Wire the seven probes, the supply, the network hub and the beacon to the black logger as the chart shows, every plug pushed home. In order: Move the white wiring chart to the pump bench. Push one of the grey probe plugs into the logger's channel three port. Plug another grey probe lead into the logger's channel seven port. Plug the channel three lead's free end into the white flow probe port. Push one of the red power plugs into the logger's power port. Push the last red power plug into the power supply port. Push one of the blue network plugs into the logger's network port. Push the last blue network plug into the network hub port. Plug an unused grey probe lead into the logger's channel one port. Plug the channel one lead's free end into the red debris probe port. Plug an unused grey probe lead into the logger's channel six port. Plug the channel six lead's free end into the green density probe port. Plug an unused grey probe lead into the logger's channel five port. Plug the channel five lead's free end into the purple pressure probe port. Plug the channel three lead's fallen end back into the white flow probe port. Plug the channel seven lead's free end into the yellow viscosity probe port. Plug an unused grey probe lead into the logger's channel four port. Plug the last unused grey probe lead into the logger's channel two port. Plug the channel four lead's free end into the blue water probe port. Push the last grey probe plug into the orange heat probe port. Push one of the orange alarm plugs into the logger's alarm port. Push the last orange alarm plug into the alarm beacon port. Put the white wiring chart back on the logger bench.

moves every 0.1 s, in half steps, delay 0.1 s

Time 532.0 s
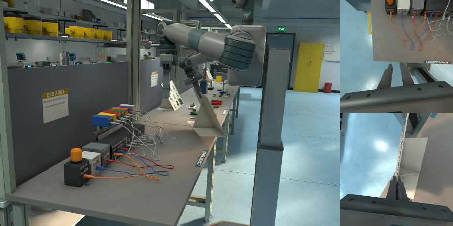C511 R559581782547588506412547490003e596501824 L496547559500600500508500600027e553499498

R501498360499536498500e429518486
R490498362499532498500
R484498363499526498500
R476498366499520498500
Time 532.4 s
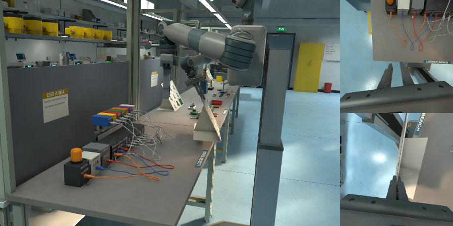C511 R559581757547588494413547512003e585504821 L496547559500600500508500600027e553499498

R468496367498516497500
R458496370
R454498371497506499500e371530428
R450498373e372524418
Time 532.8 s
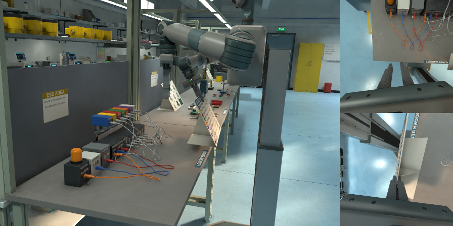C511 R554580734547588489415548521003e565510813 L496547559500600500508500600027e553499498

R447496372e377522410
R447496375e383524401
R447496375e391522396
R447496375e399516393
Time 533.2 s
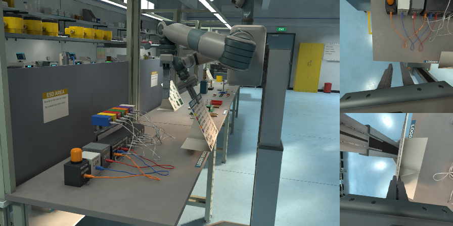C511 R544580711547588489415548522003e542515798 L496547558500600500508500600027e553499498

R445496376e408512388
R446496378e417510387
R446496378e424506385
R446496378
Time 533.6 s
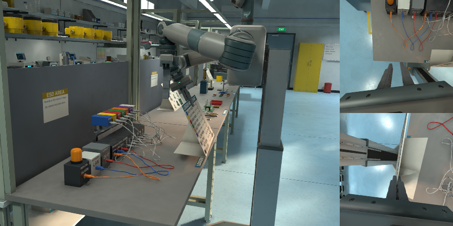C511 R533580688547588489415548522003e525517778 L496547558500600500508500600027e553499498

R446496378
R446496378
R447498379
R449498383
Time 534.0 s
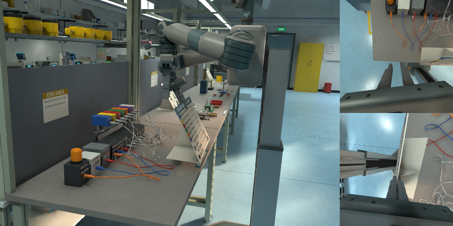C511 R523580666547588489415548522003e513518756 L496547558500600500508500600027e553499498

R450502392
R459520424
R467540459
R479550490e503522475
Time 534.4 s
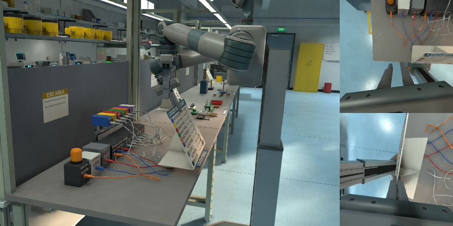C511 R514581646547588489415548521003e508519735 L496547558500600500508500600027e553499498

R488548503e505522485
R488538507e504516491
R484528508e502512489
R470514509
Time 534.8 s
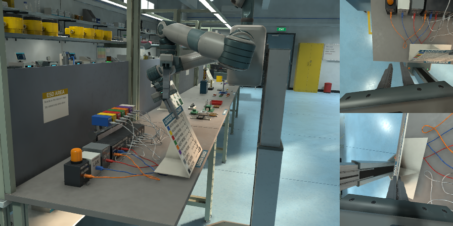C511 R510590645546588488415548521003e508523732 L496547559500600500508500600027e553499498

R458504512
R449502516
R445502518
R445502518
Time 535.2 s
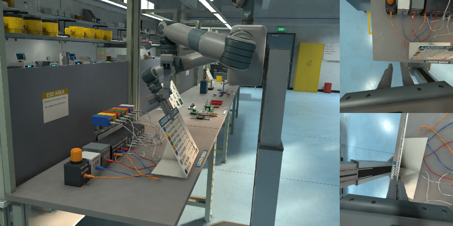C511 R504592646548587487416550520003e509524731 L497547558500600500508500600027e553499498

R445500518
R445500518
R448500519
R451500517
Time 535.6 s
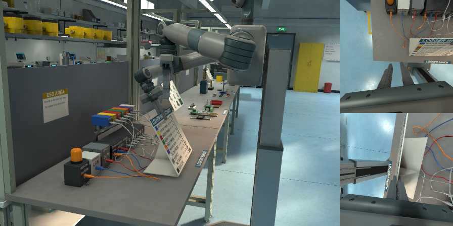C511 R494592649548587487415550520003e508522728 L496547558500600500508500600027e553498498

R456500516
R470500512
hold
hold
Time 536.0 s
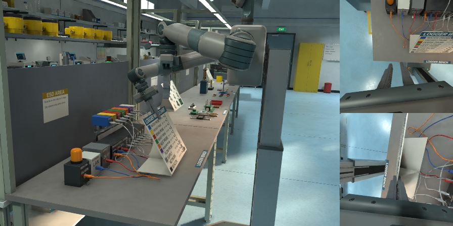C511 R486592651548586487416550520003e507521725 L496547558500600500508500600027e553498498

hold
hold
R500504500504502502537
R500504500
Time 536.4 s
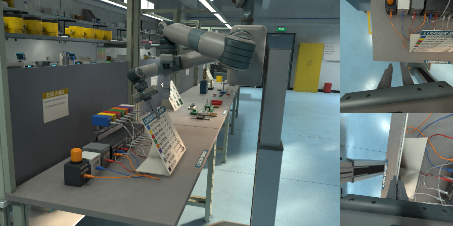C511 R486592651548587487415549520003e507521726 L496547559500600500508500600027e553498498

hold
hold
hold
R499486506
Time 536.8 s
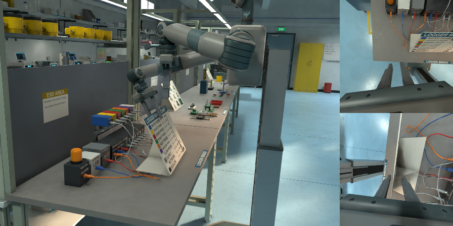C511 R485593651547587488415549522040e507521725 L496547558500600500508500600027e553499498

R490472506e493476493
R478452507
R471438507
R468430509
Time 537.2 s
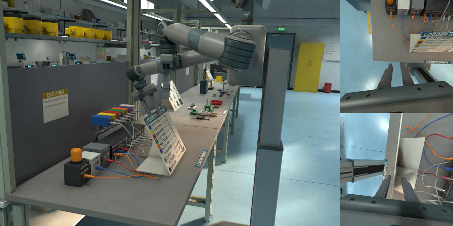C511 R483589652547588488415548522040e506517725 L496547558500600500508500600027e553499498

R467428511
R471438511
R479450508
R487470506
